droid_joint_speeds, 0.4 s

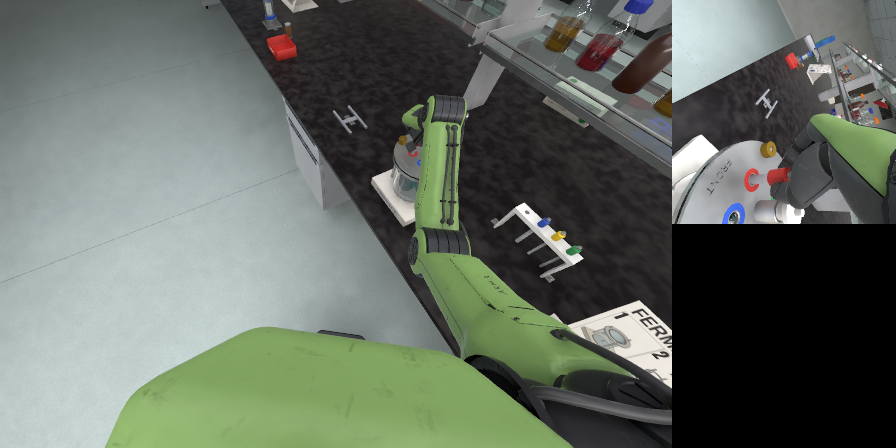R joints 41 -3 74 -70 -41, 714 -151 1072, 25 -36 -90, 84 55 1, 7, tips 15 31 124, 16 59 126, 7 45 62, -10 43 56. Torso joints 851. Base. Camera 115 8 1589, 48 6 -87, 13 -99 0

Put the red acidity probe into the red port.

[-0.08, 0.00, -0.14, 0.21, 0.00, 1.00, 0.000, 0.000, 0.000, 0.000, 0.000, 0.000, 0.000, 0.000, 0.000, 0.000, 0.000, 0.000, 0.000, 0.000, 0.000, 0.000]
